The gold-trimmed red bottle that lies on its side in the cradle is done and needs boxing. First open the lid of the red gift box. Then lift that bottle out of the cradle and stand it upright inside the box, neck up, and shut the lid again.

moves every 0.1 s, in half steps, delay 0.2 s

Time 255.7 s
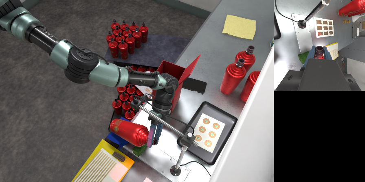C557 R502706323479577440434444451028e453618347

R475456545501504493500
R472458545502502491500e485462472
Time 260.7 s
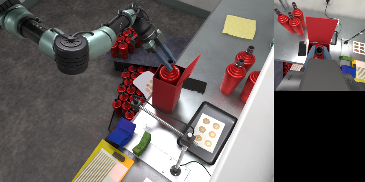C557 R525675387558575469452500412028e453603344

R497554500e500528506
R497540500e502520507
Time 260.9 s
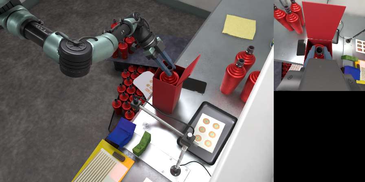C557 R525683387558576469452500412028e453608345

R499530501501500501514
R500514500
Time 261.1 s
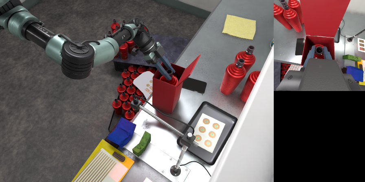C557 R525689387558576469452500412028e454612346

hold
R497502500
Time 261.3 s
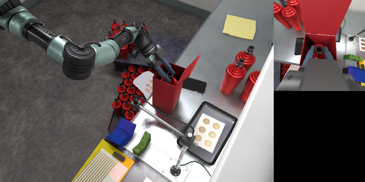C557 R526692387557576469452500412040e454614347

hold
hold
hold
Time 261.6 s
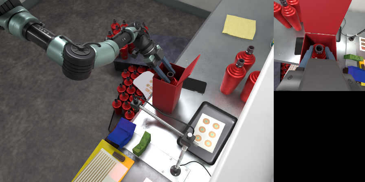C557 R525692387557576469452500412042e454614347

R500478500
R500452500
R507436495500500503500
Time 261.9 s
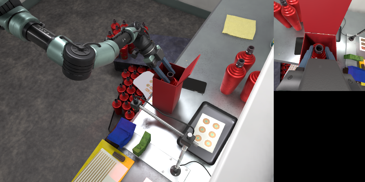C557 R525692387557576469452500412042e454614347

R517428491503500506500e500450492
R529422483506500514500
